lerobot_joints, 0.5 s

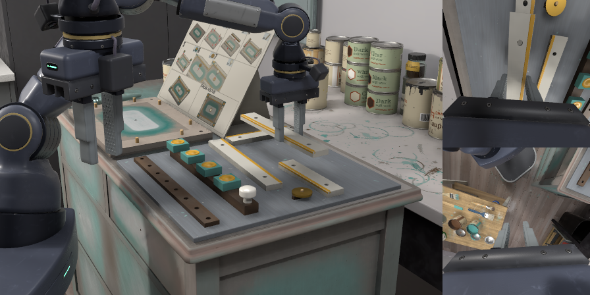R joints -12 2 13 92 -19 96 55, 352 -184 237, -1 0 -100, 50 86 0, 26. L joints 5 34 -7 66 -17 76 118, 553 354 81, 1 1 -100, -81 -58 -1, 35. Torso joints 573. Base. Camera 587 -814 480, -14 93 -35, 99 14 -1
{"right_j1.pos": -12.1, "right_j2.pos": 1.7, "right_j3.pos": 13.2, "right_j4.pos": 91.7, "right_j5.pos": -18.5, "right_j6.pos": 95.5, "right_j7.pos": 55.2, "right_grip.pos": 24, "left_j1.pos": 5.0, "left_j2.pos": 33.6, "left_j3.pos": -6.7, "left_j4.pos": 66.1, "left_j5.pos": -16.7, "left_j6.pos": 76.4, "left_j7.pos": 118.4, "left_grip.pos": 32, "t1.pos": 572.5, "forward.pos": 0.0, "left.pos": 0.0, "turn_left.pos": 0.0}

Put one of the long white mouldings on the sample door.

{"right_j1.pos": -12.1, "right_j2.pos": 1.8, "right_j3.pos": 13.2, "right_j4.pos": 91.6, "right_j5.pos": -18.6, "right_j6.pos": 95.5, "right_j7.pos": 55.2, "right_grip.pos": 24, "left_j1.pos": 7.2, "left_j2.pos": 13.9, "left_j3.pos": -9.7, "left_j4.pos": 93.0, "left_j5.pos": -18.5, "left_j6.pos": 68.0, "left_j7.pos": 115.3, "left_grip.pos": 23, "t1.pos": 572.5, "forward.pos": 0.0, "left.pos": -0.2, "turn_left.pos": 0.0}
